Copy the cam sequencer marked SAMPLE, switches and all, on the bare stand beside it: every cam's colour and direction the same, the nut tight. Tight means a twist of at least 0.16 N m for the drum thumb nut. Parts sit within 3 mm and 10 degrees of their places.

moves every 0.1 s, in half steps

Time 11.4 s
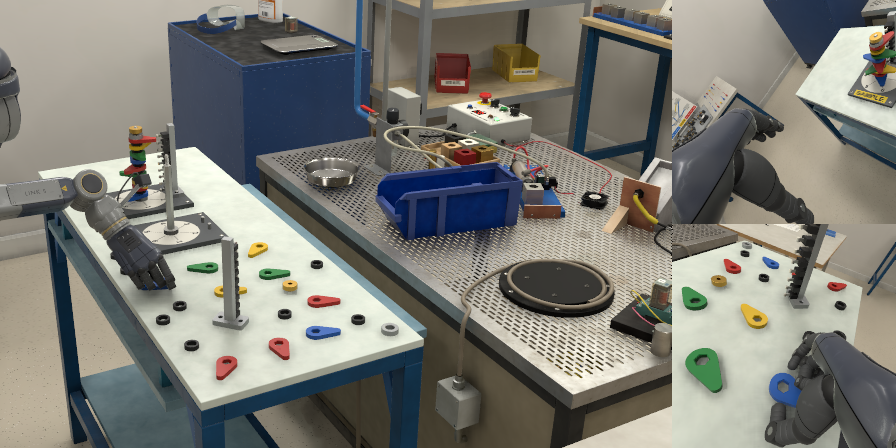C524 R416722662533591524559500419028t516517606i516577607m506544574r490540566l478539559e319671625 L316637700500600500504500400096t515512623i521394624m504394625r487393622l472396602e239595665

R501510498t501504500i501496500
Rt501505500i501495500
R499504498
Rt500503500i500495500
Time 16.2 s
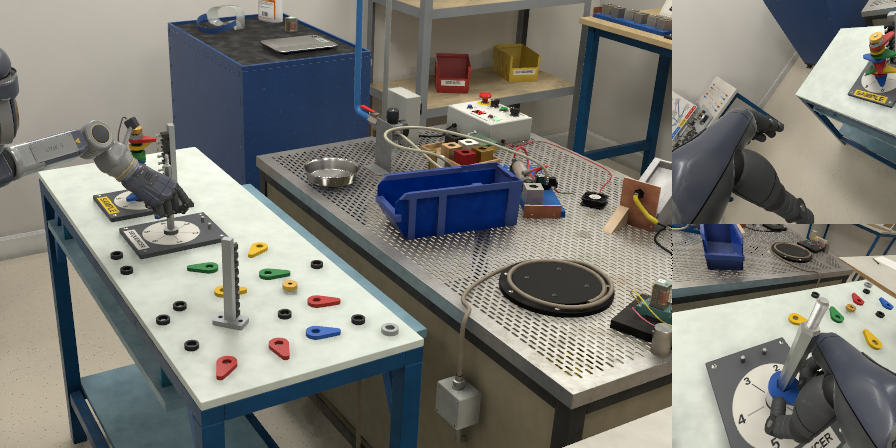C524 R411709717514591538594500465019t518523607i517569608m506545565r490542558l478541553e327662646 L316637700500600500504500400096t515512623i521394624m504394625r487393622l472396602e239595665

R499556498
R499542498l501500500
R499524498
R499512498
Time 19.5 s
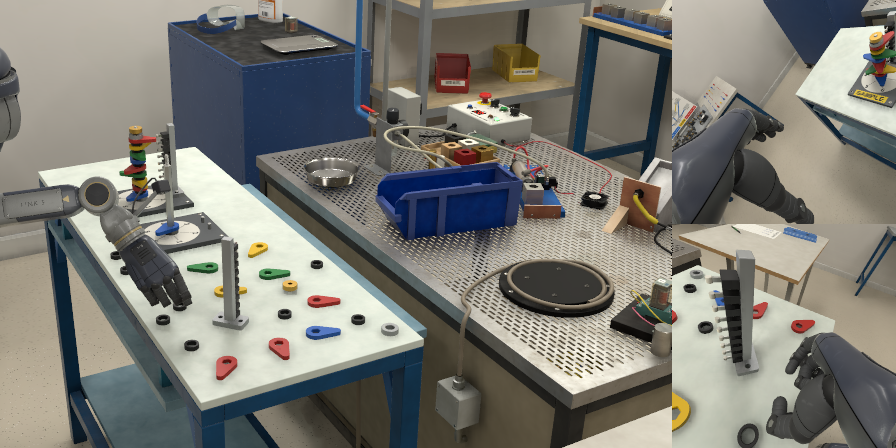C524 R431710622535591522551501414018t517524606i517570608m506543574r490540566l479539559e322675623 L316637700500600500504500400096t515512623i521394624m504394625r487393622l472396602e239595665

R529514417498530499500r500501500e540522505
R522516434498528499500e538518506
R514518456500524500500e528512505
R507518473500518500500
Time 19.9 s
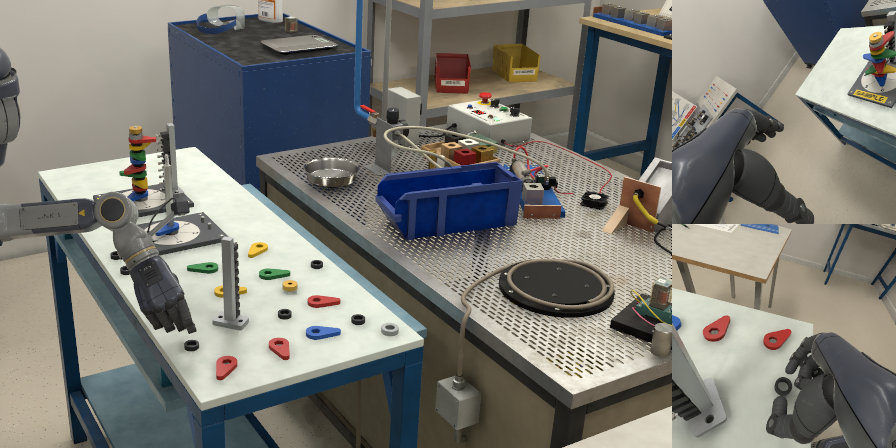C524 R437714607538591513532500405018t517524606i517570608m506543574r490540566l479539559e330679624 L316637699500600500504500400096t515512623i521394624m504394625r487393622l472396602e239595665

R504510486
hold
R499500498
hold
R499502498
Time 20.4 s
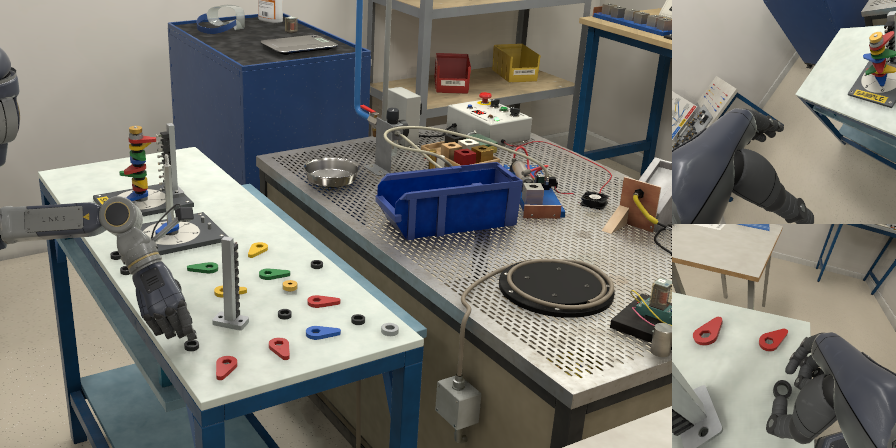C524 R437715606539591512529500404018t517524606i517570608m506543574r490540566l479539559e331679624 L316637700500600500504500400096t515512623i521394624m504394625r487393622l472396602e239595665

R500516492
R499530487
R499532489
R500526494
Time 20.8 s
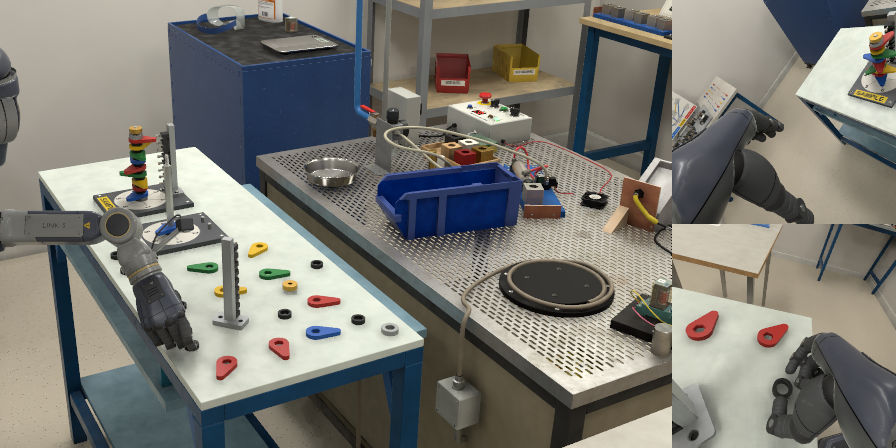C524 R437720604539591512529500404018t517524606i517570608m506543574r490540566l479539559e331679624 L316637700500600500504500400096t515512623i521394624m504394625r487393622l472396602e239595665

R499518496
R499510498t501504500i501496500
R501504498t501505500i501495500
hold
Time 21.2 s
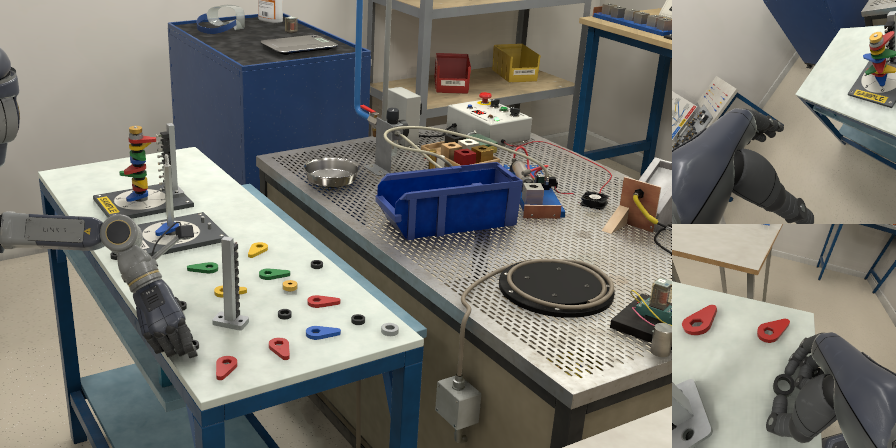C524 R437723604539591512529500404014t518527606i518567608m506543574r490540566l479539559e331679624 L316637700500600500504500400096t515512623i521394624m504394625r487393622l472396602e239595665

R501502498i500495500
Rt499498500i499499500
Rt499500499i500497498m500500498r500500498l500500499
Rt500501499m500500497r500500497l500500497
Rt500504499i501496499m500500497l501500497
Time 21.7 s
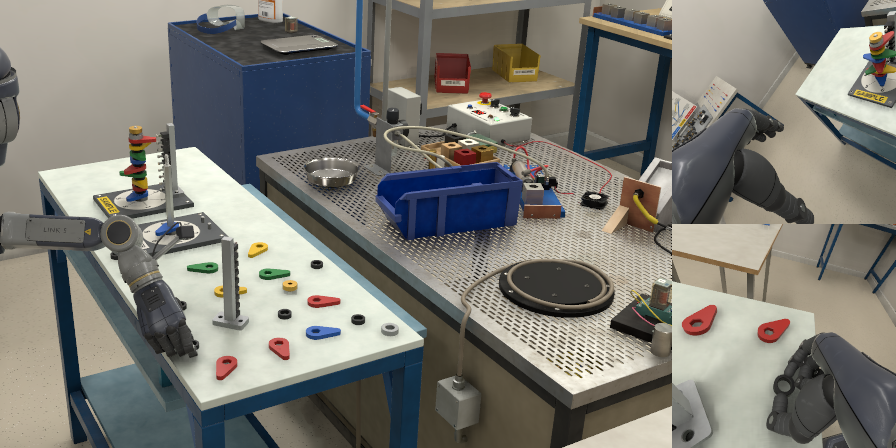C524 R438723604539591512529500404012t518527605i518564607m506544573r490540565l479539558e331679624 L316637699500600500504500400096t515512623i521394624m504394625r487393622l472396602e239595665

R498490499t500503500m500500497r500500497
R497476503m500500497r500500497l501501498
R495458519500498500500t500501500i500497499m500500497l500500498e495500496
R490446537500494500500m500500497r500501498l500501498e491498495
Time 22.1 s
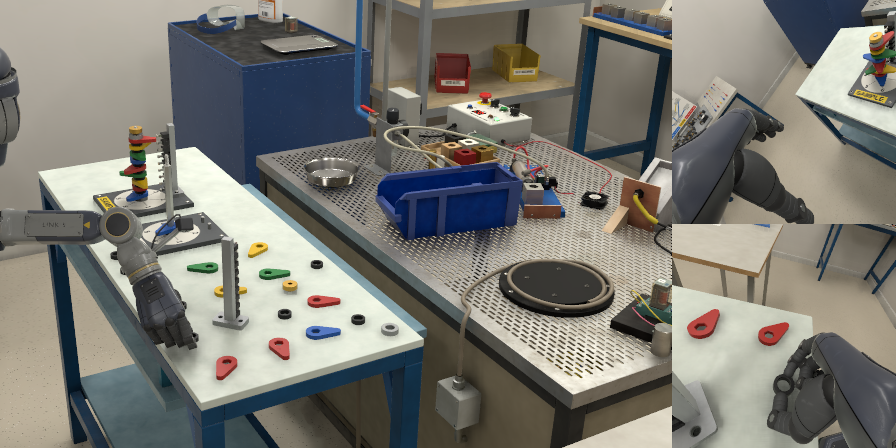C524 R437718606539591512529500404011t518528606i518564608m506544569r490540561l479540555e330678624 L316637700500600500504500400096t515512623i521394624m504394625r487393622l472396602e239595665

R486438558500488500500e488494499
R481438576500486500500l500501500e489492503
R479442585500486500500e492494506
R480446588502488501500t500502499
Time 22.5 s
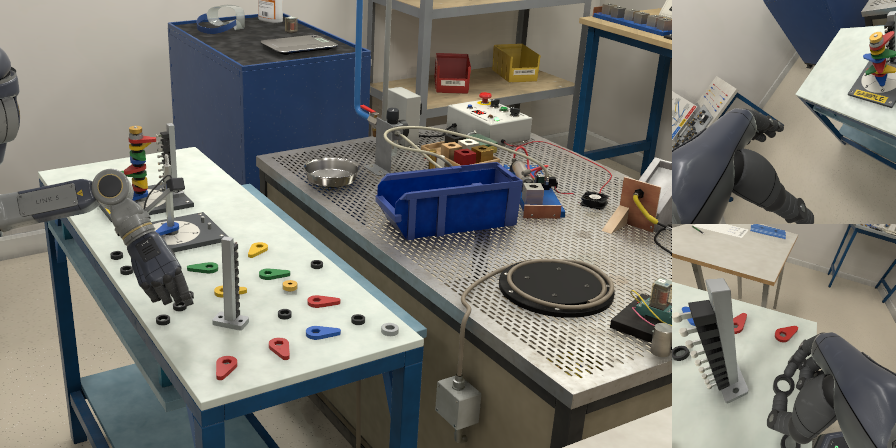C524 R433705622538591515538500408011t518528607i518564608m506544567r491541560l479540554e328677625 L316637700500600500504500400096t515512623i521394624m504394625r487393622l472396602e239595665

R479450590502488501500r499501499l500500499
R479454592500488500500t500503498i501496498m500501499r499501498
R478456594500490500500m500501498
R478458594500490500500r500501498l500501499
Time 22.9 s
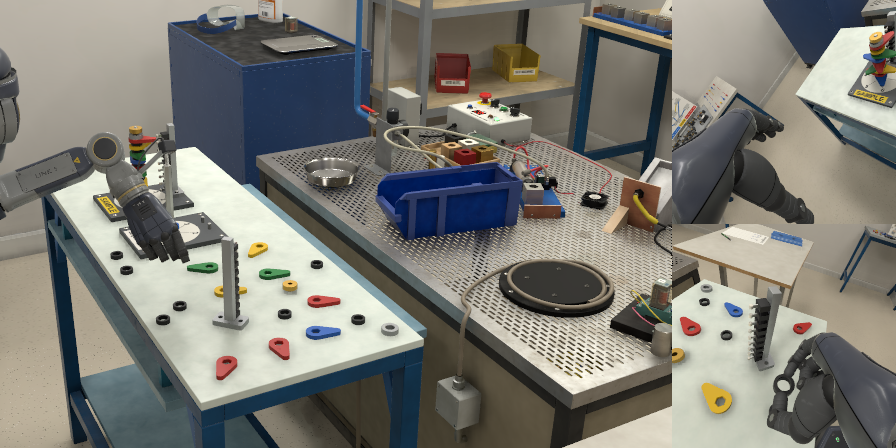C524 R428695642536592518546500411011t518529606i518565608m506544566r490542559l478541553e328674631 L316637700500600500504500400096t515512623i521394624m504394625r487393622l472396602e239595665

R478460594502490499500
R478460596502488499500
R476462595500488500500e492462545
R476464595500490500500t499501500i500497499e494458546
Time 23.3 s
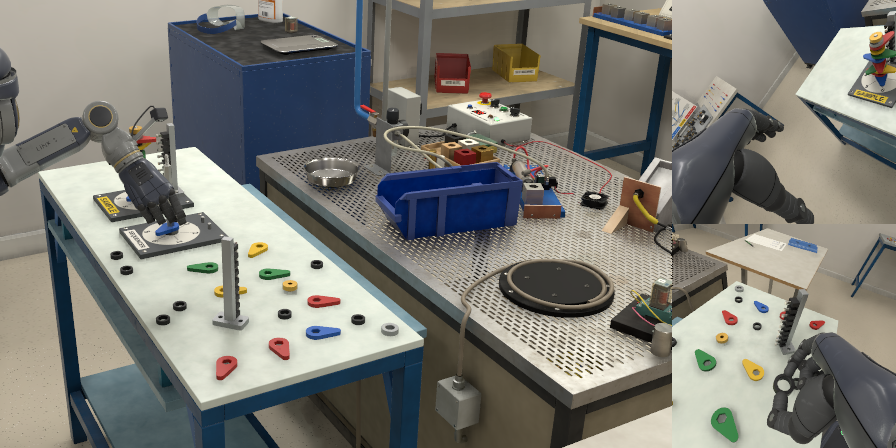C524 R423686664534592521553500415011t518529606i518565608m506545565r490543558l478542553e326667640 L316637700500600500504500400096t515512623i521394624m504394625r487393622l472396602e239595665

R477464597502490501500t499500500m500500501r500499501l501499501e499460543
R477466597502488501500r500499502e503462540
R478468596500488500500m500499502l501499502e504462538
R477468597501488498500t500501499e506460537
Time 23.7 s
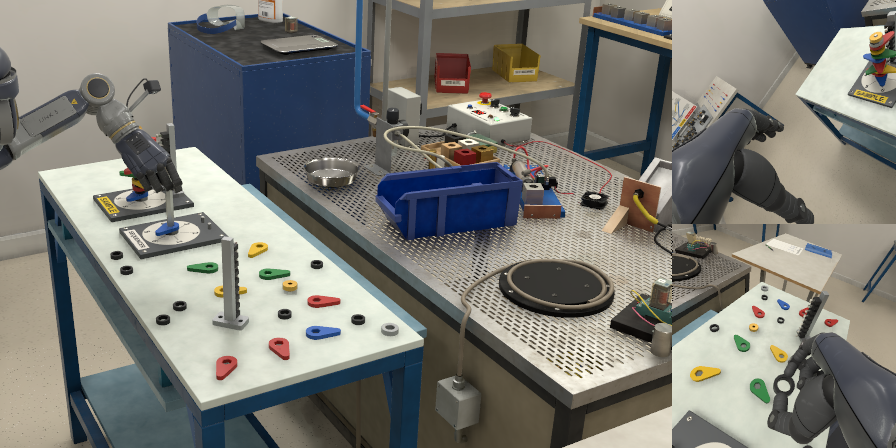C524 R418679686532592523559500419012t517528607i517565608m506544566r490542559l479540554e327658650 L316637700500600500504500400096t515512623i521394624m504394625r487393622l472396602e239595665

R477470599502488499500t500502499i501496499e510460538
R475474597502486501500t500503498i501495498m500500499r500500499l500500499e513460537
R478478589502484501500t500504498e514464531
R480484580502484501500m500501498r500501498l500501498e516470525
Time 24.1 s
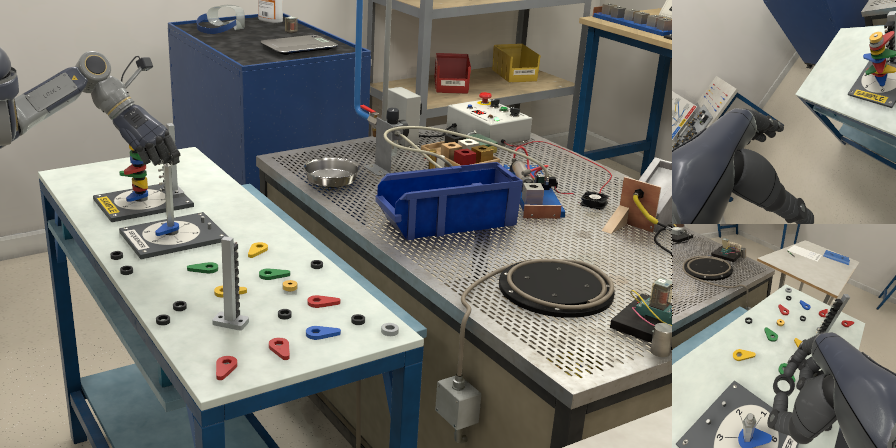C524 R413673707530591527567500426011t517528606i518564608m506544566r490542559l479540554e329650657 L316637700500600500504500400096t515512623i521394624m504394625r487393622l472396602e239595665

R486494558502486501500t500503499e514480518
R489504539502490501500
R495504519502494501500
Rt500501499i500496499m500500501r500500501l500500501
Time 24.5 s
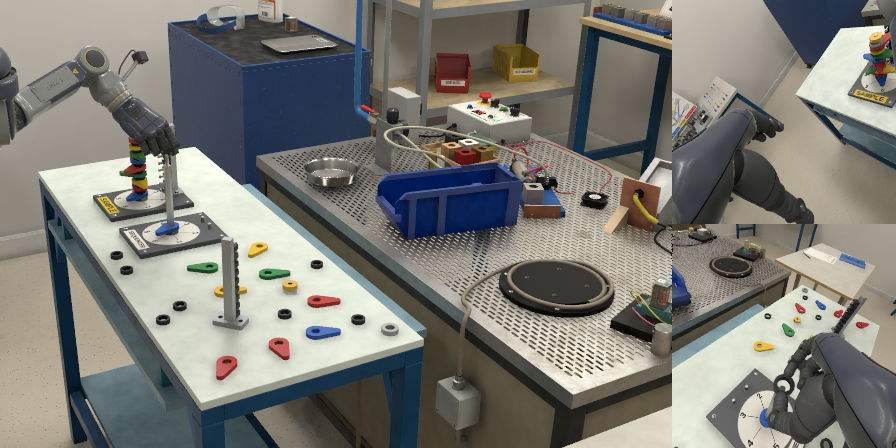C524 R411673717528591529572500431011t517528606i518564608m506545565r490542558l478541552e331647660 L316637700500600500504500400096t515512623i521394624m504394625r487393622l472396602e239595665

R499498498r500499501l500499501
Rm500499502r500499502l501499502
hold
hold
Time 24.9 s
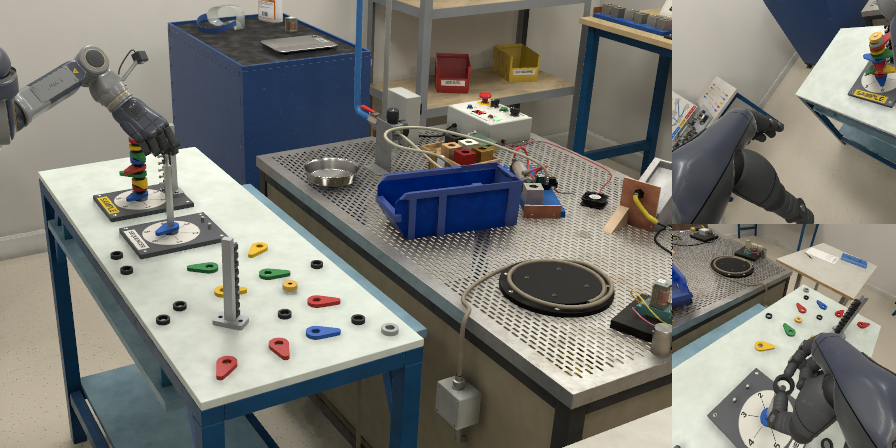C524 R411673718528591530573501431011t517528606i517565608m506544567r490541560l479540554e331647660 L316637700500600500504500400096t515512623i521394624m504394625r487393622l472396602e239595665

R501508496
R502516494
R502522494
R499522496
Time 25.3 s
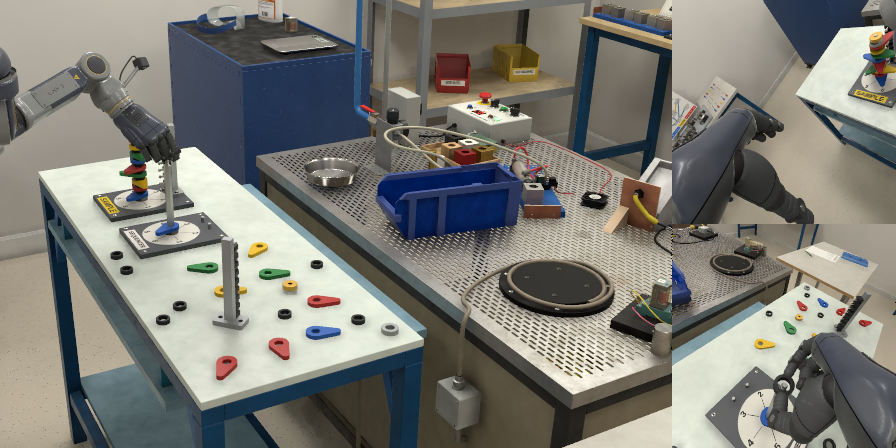C524 R411677717527591530573501431011t517528606i517564608m506544567r490541560l479540554e331649659 L316637700500600500504500400096t515512623i521394624m504394625r487393622l472396602e239595665

R499520496
R499518498
R499520498
R499524498
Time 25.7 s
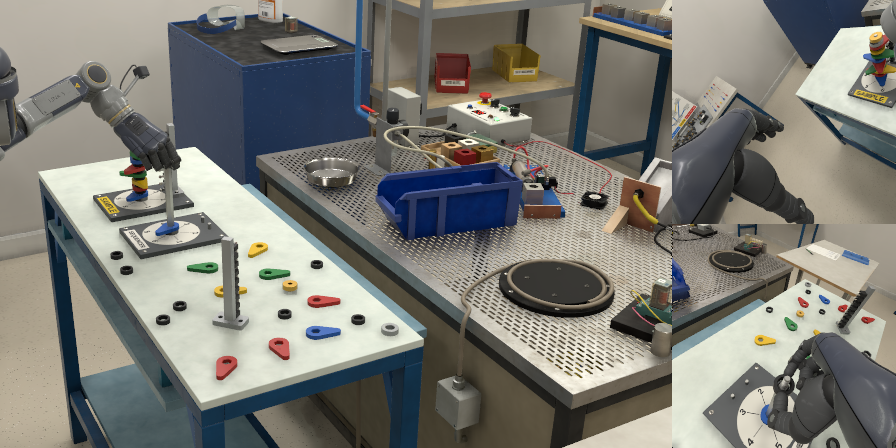C524 R411682717528591530573501431011t517528606i517564608m506544567r490541560l479540554e332651658 L316637700500600500504500400096t515512623i521394624m504394625r487393622l472396602e239595665

R499534498
R501544498
R501554498e506516493
R499562498e507516491
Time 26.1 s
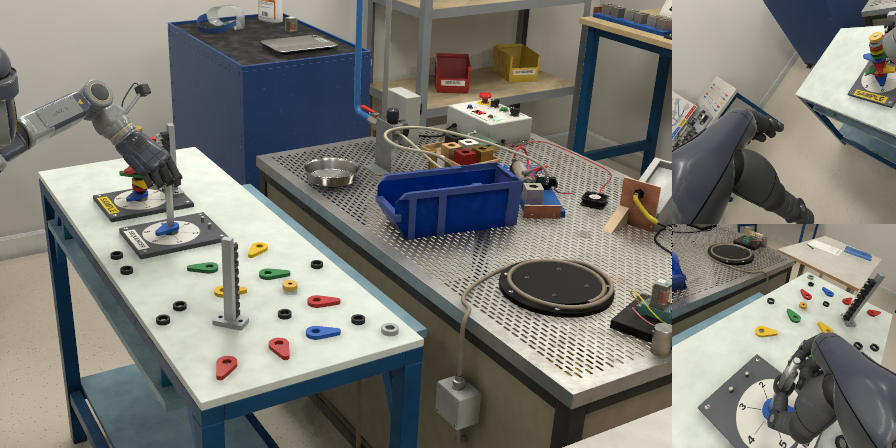C524 R411692717528591530572501431011t517528606i517564608m506544567r490541560l479540554e333655656 L316637700500600500504500400096t515512623i521394624m504394625r487393622l472396602e239595665

R499564498e511520491
R499564498e513520491
R501564496e514518494
R501562496
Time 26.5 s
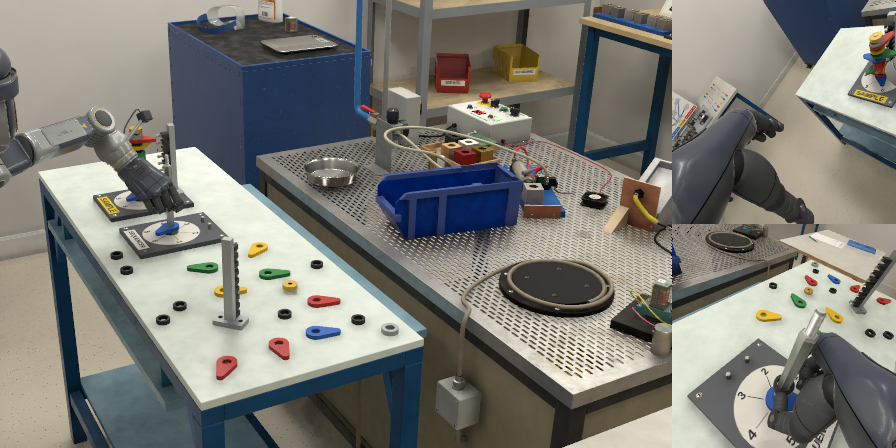C524 R411707717528591530572500431011t517528606i517564608m506544567r490541560l479540554e335659654 L316637700500600500504500400096t515512623i521394624m504394625r487393622l472396602e239595665

R499552498
R499540498
R499524498
R499510498
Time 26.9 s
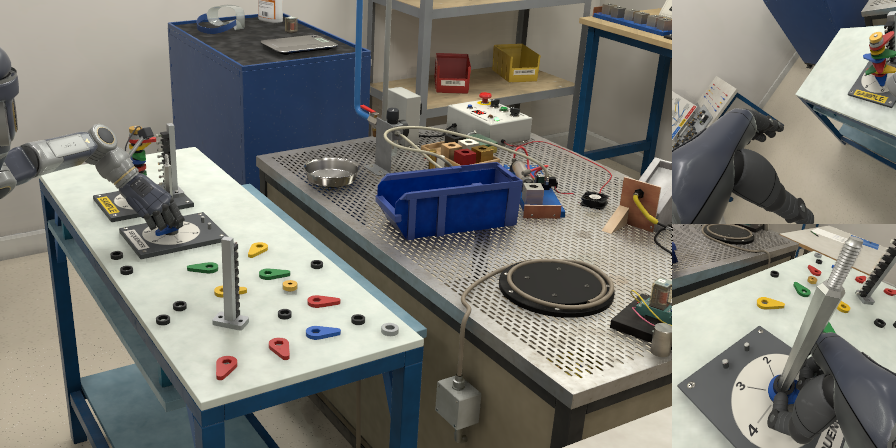C524 R411715717528591530572500431011t517528606i517564608m506544567r490541560l479540554e337662652 L316637700500600500504500400096t515512623i521394624m504394625r487393622l472396602e239595665

R499502498
hold
hold
R499500498t500501500i500498499
Rt499500500i500499500
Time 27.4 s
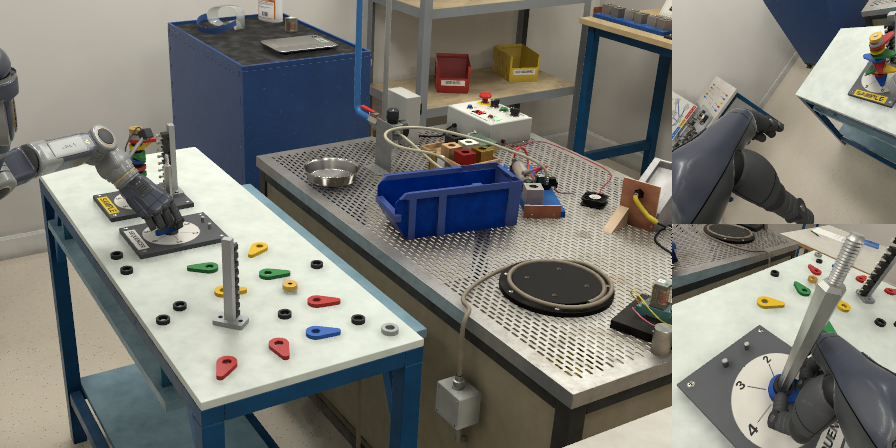C524 R411715717528591530573501431011t517528606i517564608m506544567r490541560l479540554e337662652 L316637700500600500504500400096t515512623i521394624m504394625r487393622l472396602e239595665

Rt500498500i500502500
R499498496t500499500i500501500
R494492486t500498500i500502500
R487484473t500497500i500503500
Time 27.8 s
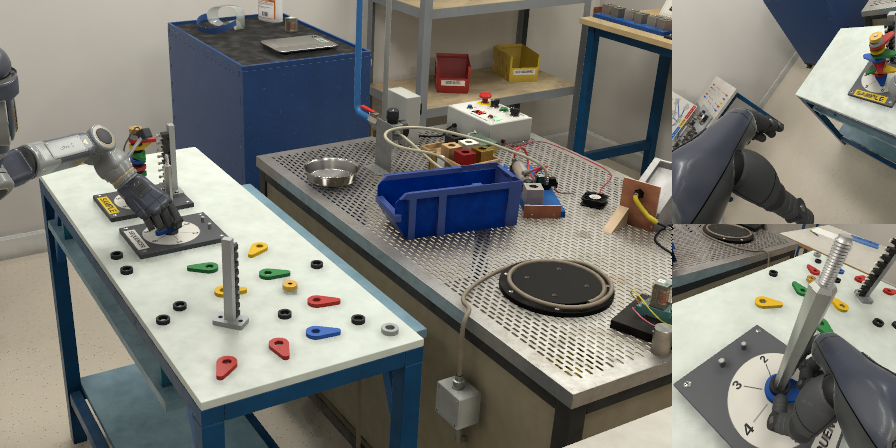C524 R410714715527591530573501431014t517526607i517566608m506544567r490541560l479540554e336662652 L316637700500600500504500400096t515512623i521394624m504394625r487393622l472396602e239595665

R492476452t499489500i499511499m500500503r500500502l500500502
R505472435501502498500t498491500m500500505l500499503e470516467
R529476423498510499500t499494500m500500505r500500503l500498503
R551482421498520499500m500500504l500499503
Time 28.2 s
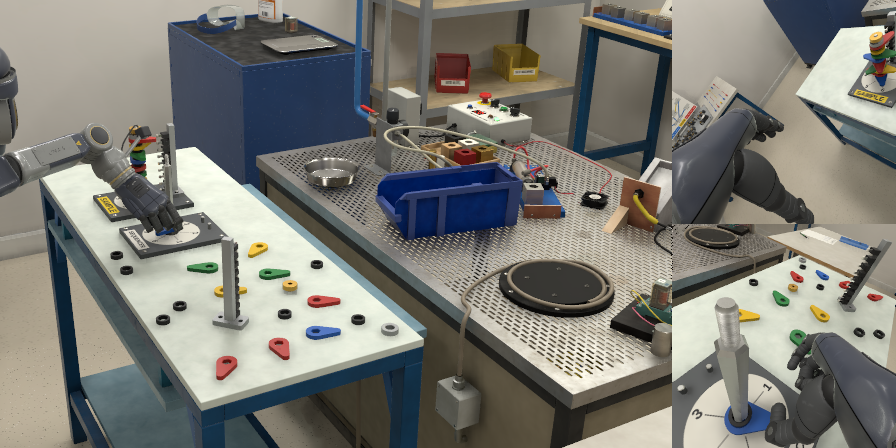C524 R414709701529591528569500428028t516517607i516577607m506543572r490541563l479539557e331666645 L316637699500600500504500400096t515512623i521394624m504394625r487393622l472396602e239595665

R567488423500522500500r500500502
R573490429500522500500r500500502
R579492432500522500500m500500501l500500501
R580494435500520500500r500499501e537496523
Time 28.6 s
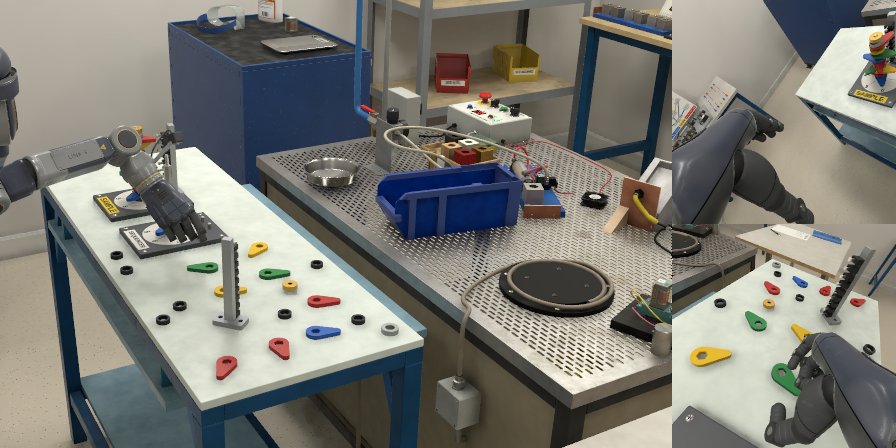C524 R431708686533591523556500417028t516517607i516577607m506543574r490541565l478539559e336668646 L316637700500600500504500400096t515512623i521394624m504394625r487393622l472396602e239595665

R582496437500518500500r500499501e541494526
R583496440501518498500e549494526
R585498440501518498500e558492524
R584500442500518500500e564490524
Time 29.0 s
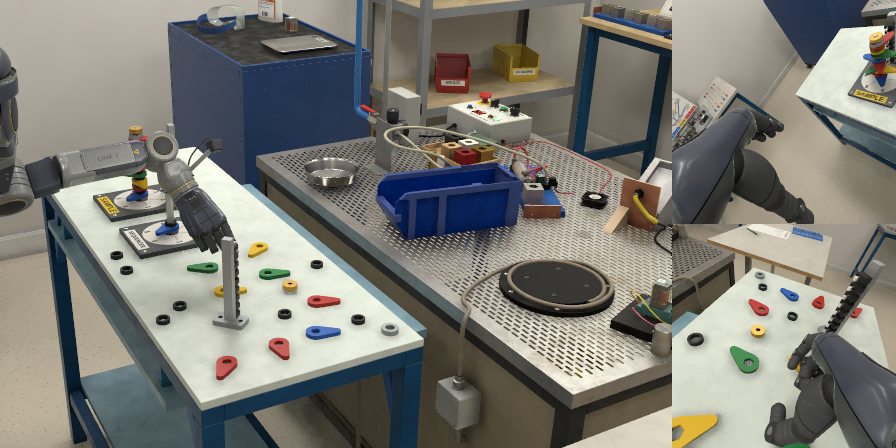C524 R449708673536591518544500410028t516517607i516577607m506543574r490540566l478539559e347666651 L316637700500600500504500400096t515512623i521394624m504394625r487393622l472396602e239595665

R584502444500518500500e568488523
R586502445501518498500e573488520
R586502445501518498500e581484516
R585504447501520498500
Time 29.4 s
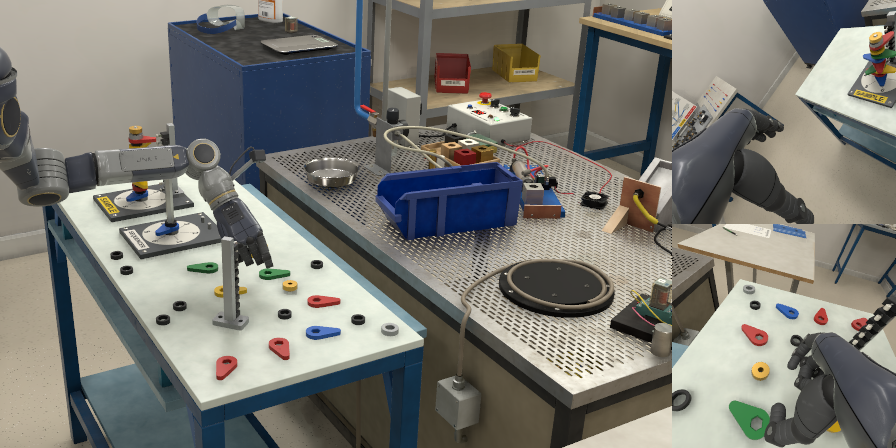C524 R469709661538591513531500405028t516517607i516577607m506543574r490540566l478539559e363663656 L316637700500600500504500400096t515512623i521394624m504394625r487393622l472396602e239595665

R585508447500522500500
R585510449500522500500
R577512453501524498500
R565514460501524498500
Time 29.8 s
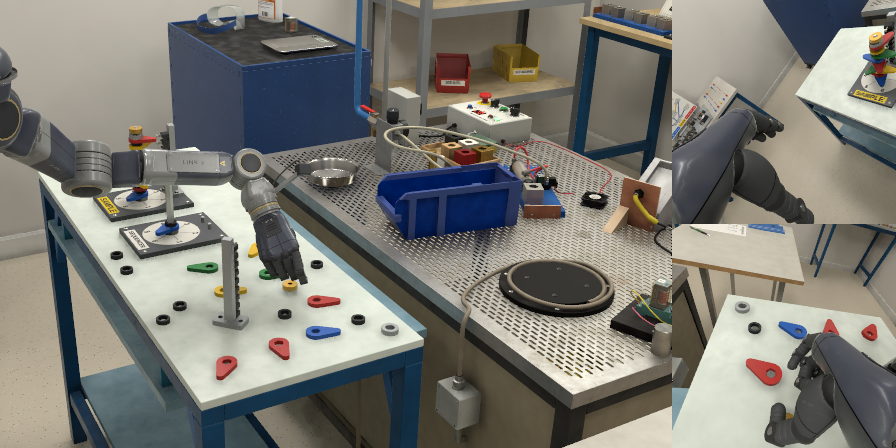C524 R487712650540592506514500401028t516517607i516577607m506543574r490540566l478539559e384658655 L316637700500600500504500400096t515512623i521394624m504394625r487393622l472396602e239595665

R546516469501520498500
R528516481501514498500
R511510491
R501502496500502500500
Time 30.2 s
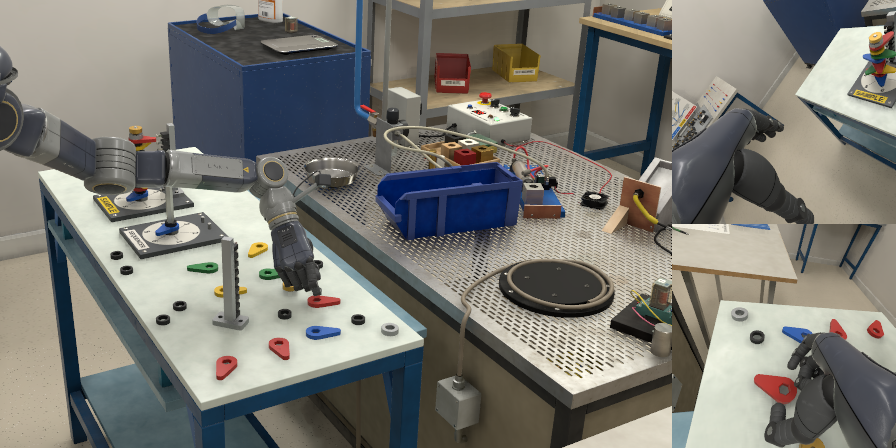C524 R493715647541591502505500400028t516517607i516577607m506543574r490540566l478539559e396655651 L316637700500600500504500400096t515512623i521394624m504394625r487393622l472396602e239595665

hold
hold
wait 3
R496498499
hold
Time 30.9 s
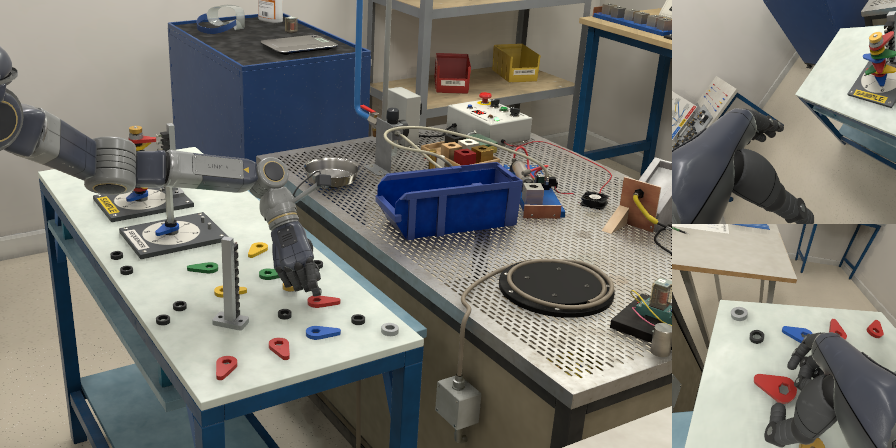C524 R493715647540591502505500400028t516517607i516577607m506543574r490540566l478539559e396655650 L316637700500600500504500400096t515512623i521394624m504394625r487393622l472396602e239595665

hold
hold
R497514489
R495528482
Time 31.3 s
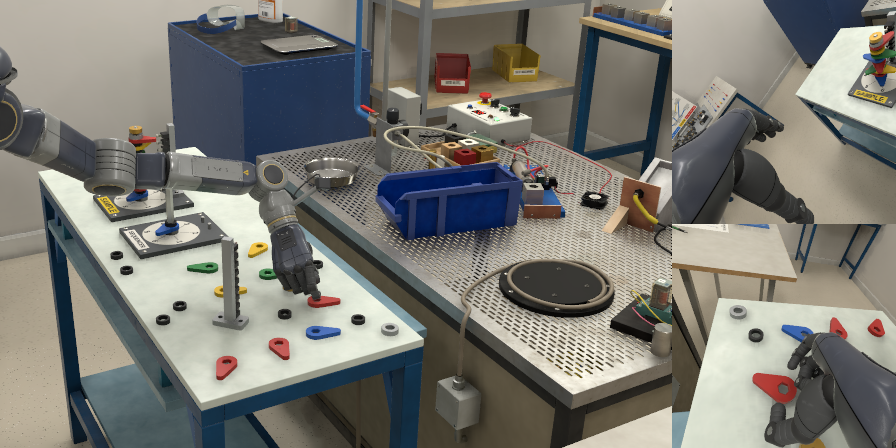C524 R492718646540591502505500400028t516517607i516577607m506543574r490540566l478539559e396655650 L316637700500600500504500400096t515512623i521394624m504394625r487393622l472396602e239595665

R495530486
R498524493
R497516495
R497506497t501505499i500496500
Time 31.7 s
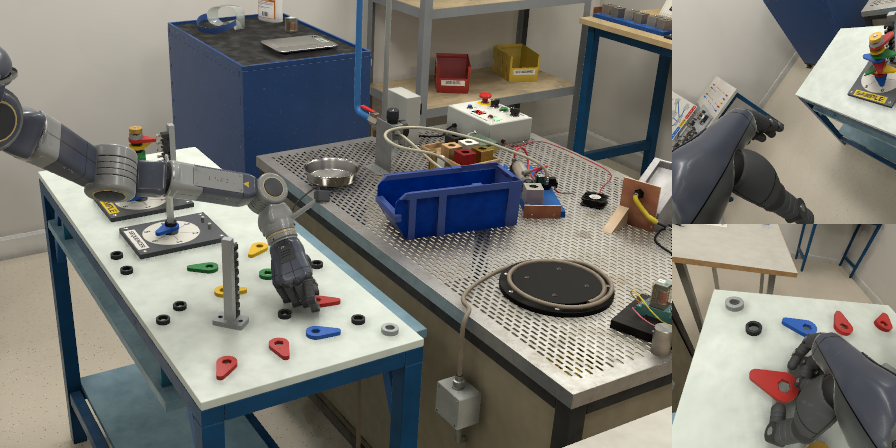C524 R492723645540591502505500400028t516517607i516577607m506543574r490540566l478539559e397657648 L316637700500600500504500400096t515512623i521394624m504394625r487393622l472396602e239595665

R498502499i500495500
Rt500505500
Rt500503500i500495500
Ri501495500
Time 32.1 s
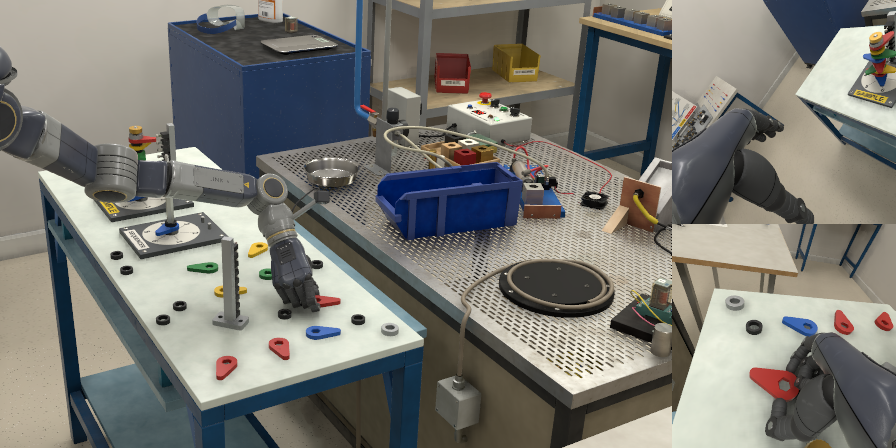C524 R492723645541591502505500400020t517522606i517571607m506543574r490540566l478539559e397657648 L316637700500600500504500400096t515512623i521394624m504394625r487393622l472396602e239595665

R497500497
Rt499499500i500499500
R497498497t499502499i500497498m500500497r500500497l501501498
R496488499t499504499
R493476502t500503500m500500497l501501497e488492515
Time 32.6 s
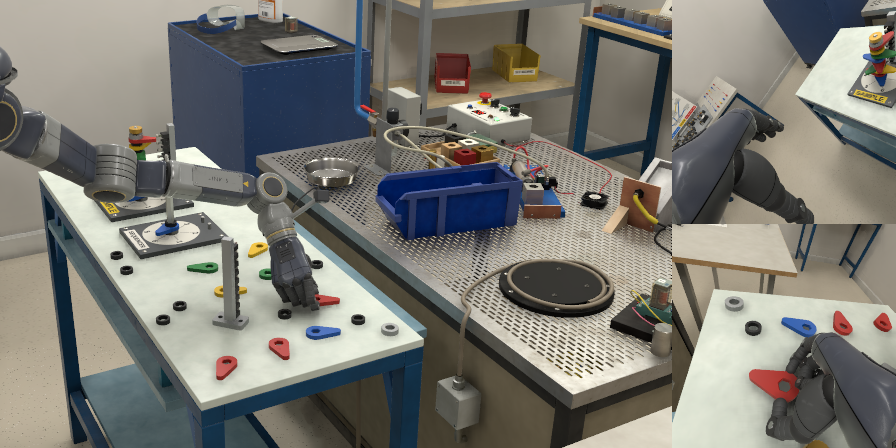C524 R492722645540591502505500400019t516523606i517570607m506543572r490540563l479540558e397658648 L316637700500600500504500400096t515512623i521394624m504394625r487393622l472396602e239595665

R487458509500492500500t501500500i500499500m500500497r500500497e468496525
R477446515500482500500m500500497l500500498e446504529
R469446521500474500500t500501499i500497500m500500497r500500497l500500498e434510528
R466448526500468500500t500503499m500500497r500501498l500500498e430512522
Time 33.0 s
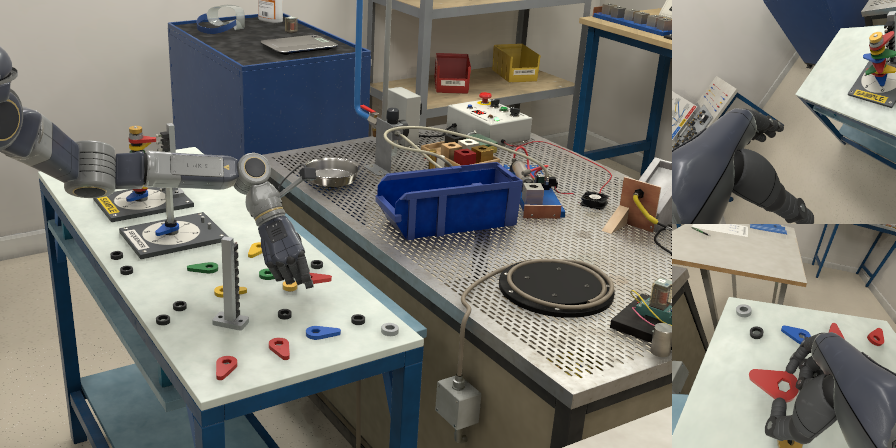C524 R487711649539592508520500402019t517522606i517570607m506543568r490540560l479540555e386658654 L316637700500600500504500400096t515512623i521394624m504394625r487393622l472396602e239595665

R463450529500464500500l500501498e429512518
R460452533500464500500i501496499m500501498e432508514
R455452537500464500500r499501499e433506511
R450452540500464500500e434504507
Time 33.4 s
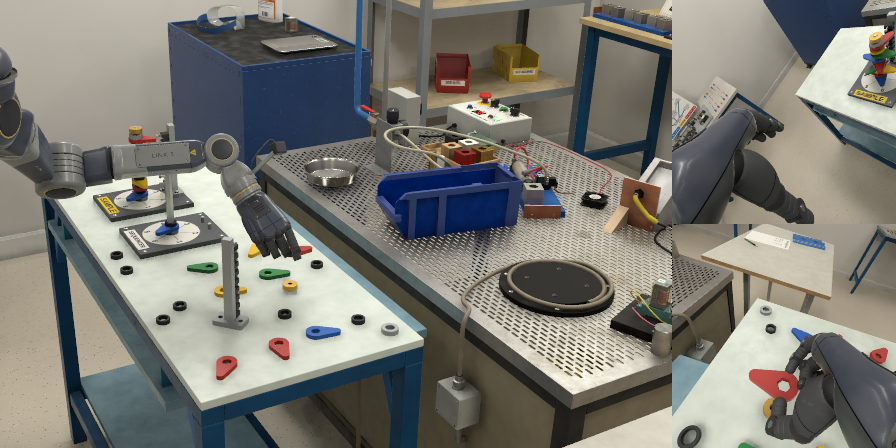C524 R478701658536591519546500411019t517523606i517570608m506544566r490542559l479541554e371660657 L316637700500600500504500400096t515512623i521394624m504394625r487393622l472396602e239595665

R445452543500464500500e436504505
R444454547500464500500e439502502
R441456550500466500500e442500501
R440456552500466500500
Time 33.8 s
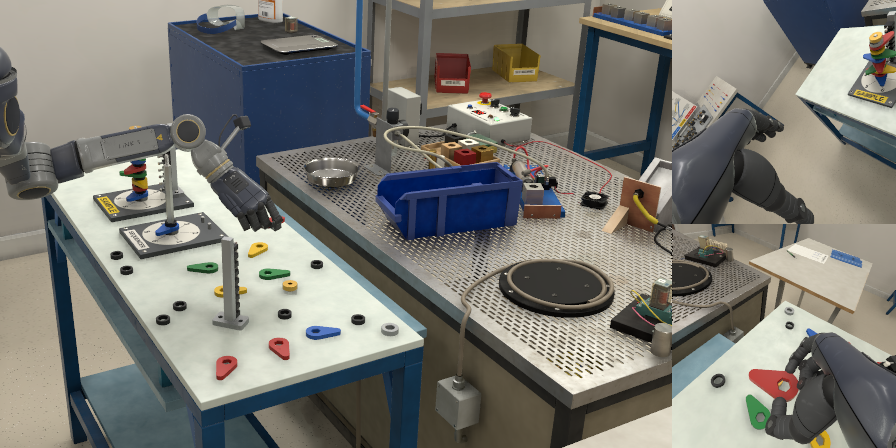C524 R465691669530591528568500427019t517523606i517570608m506544566r490542559l479541553e357661658 L316637700500600500504500400096t515512623i521394624m504394625r487393622l472396602e239595665

R438456551500464500500
R436458553500464500500i500496499
R435462555500464500500
R435464555500464500500
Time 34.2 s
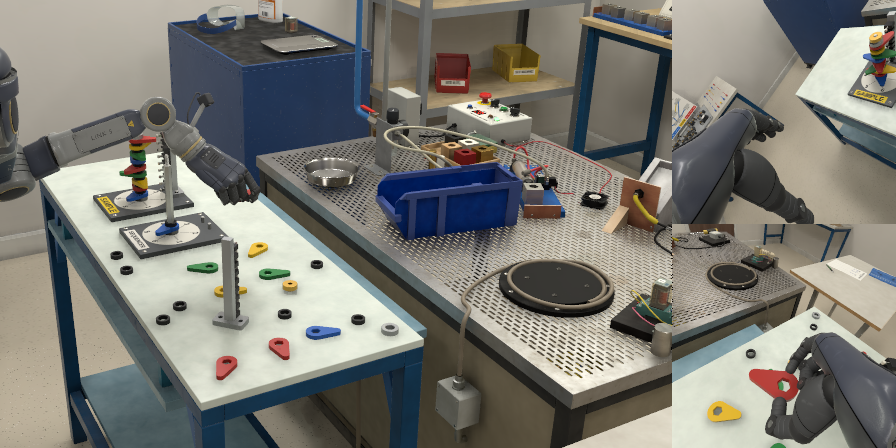C524 R451682682521591535585500448019t517523606i517570608m506544566r490542559l479541553e346661656 L316637700500600500504500400096t515512623i521394624m504394625r487393622l472396602e239595665

R435466555500464500500
R437466555500464500500e464490496
R438470553500464500500
R438474551501464502500
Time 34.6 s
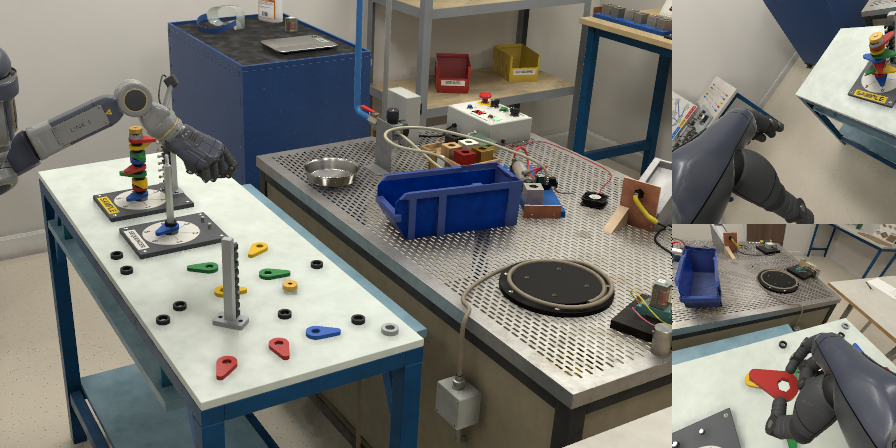C524 R437676694511592539596500473019t517523606i517570608m506544566r490542559l479541553e338660654 L316637700500600500504500400096t515512623i521394624m504394625r487393622l472396602e239595665

R441478550501464502500
R445478549500464500500
R448482546500464500500
R449484544500464500500
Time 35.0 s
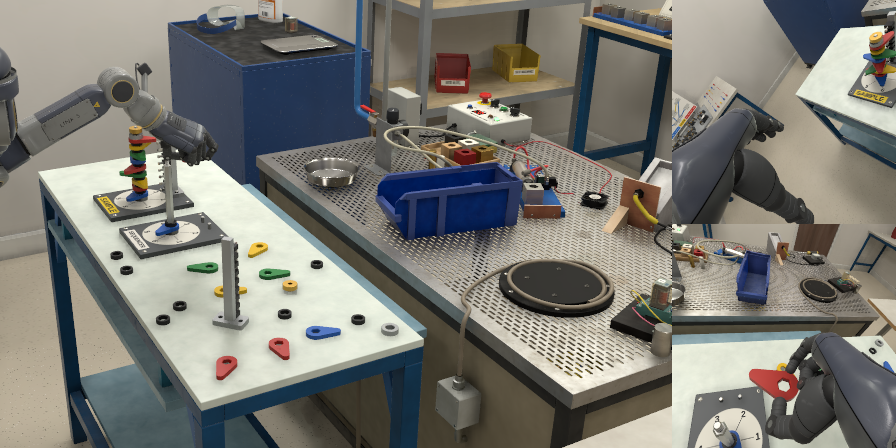C524 R424672705500592540600500500019t517523606i517570608m506544566r490542559l479541553e334659653 L316637700500600500504500400096t515512623i521394624m504394625r487393622l472396602e239595665

R454488539502464501500
R457492536502464501500
R462494533500464500500e497494503
R467496528500466500500
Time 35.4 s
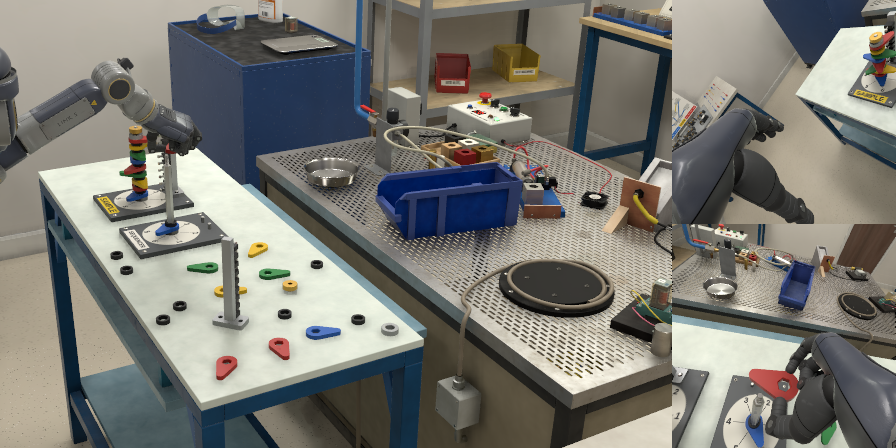C524 R415670713489592539596500527019t517523606i517570608m506544566r490542559l479541553e333658653 L316637700500600500504500400096t515512623i521394624m504394625r487393622l472396602e239595665

R473500522502468501500
R479504517502470501500
R484506512500478500500
R490508506500484500500
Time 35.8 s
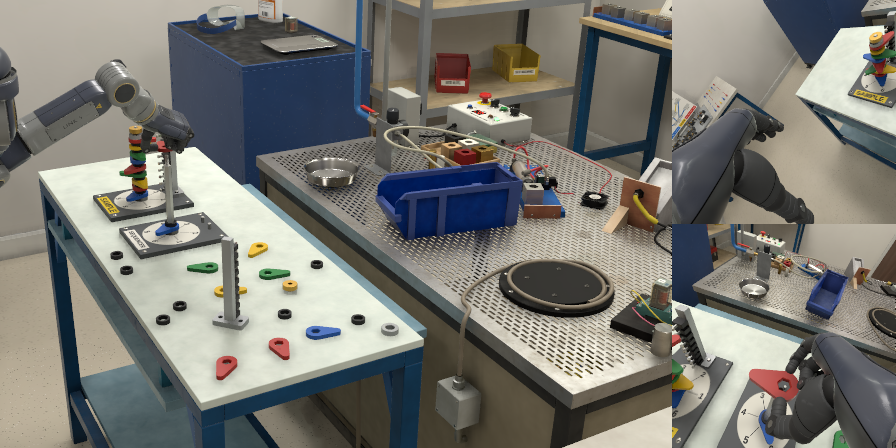C524 R410672717482592536589500546019t517523606i517570608m506544566r490542559l479541553e335659654 L316637700500600500504500400096t515512623i521394624m504394625r487393622l472396602e239595665

hold
R498500499
hold
hold
